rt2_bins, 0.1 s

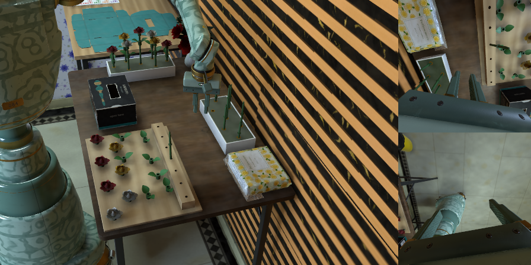R 368 -298 283, 0 0 -100, 0 -100 0, 110. L 365 507 186, -1 0 -100, -62 -78 0, 22. Base. Camera 1339 -183 1040, -64 45 -62, 55 83 4

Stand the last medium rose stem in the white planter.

0 128 128 128 128 128 128 0 131 110 127 128 128 128 204 128 128 128
